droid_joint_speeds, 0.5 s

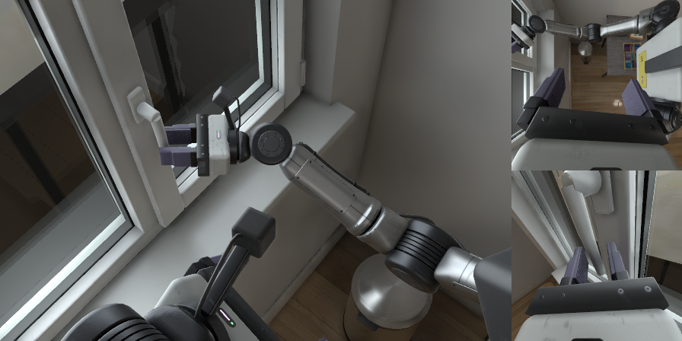R joints 53 5 -12 66 78 -39 130, 781 -100 1333, 72 69 9, 70 -71 -6, 33. L joints 109 33 -49 94 -50 94 -13, 390 94 1653, -8 -69 -72, -99 14 -3, 94. Torso joints 702. Camera 270 218 2167, 37 -38 -85, -76 -64 -4

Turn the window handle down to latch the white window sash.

[-0.35, 0.26, 0.00, 0.70, -0.15, -0.07, 0.46, 0.24, 0.00, 0.00, 0.00, 0.00, 0.00, 0.00, 0.00, 0.00, -0.001]
